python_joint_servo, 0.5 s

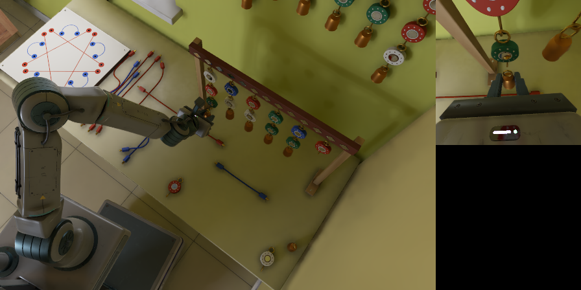R joints -14 39 -45 118 -62 -34 -114, 620 -187 94, 69 -10 -72, -15 -99 -1, 26. Torso joints 433. Base. Camera 188 -454 1131, 32 17 -93, 45 -90 -1
arm.servo_j([-0.239, 0.674, -0.783, 2.065, -1.076, -0.593, -1.989])
arm.gripper.move(0.026)
torso.move(0.433)
base.move(0.000, 0.000, 0.000)

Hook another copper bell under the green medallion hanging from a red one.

arm.servo_j([-0.250, 0.779, -0.805, 2.064, -0.790, -0.747, -2.184])
arm.gripper.move(0.023)
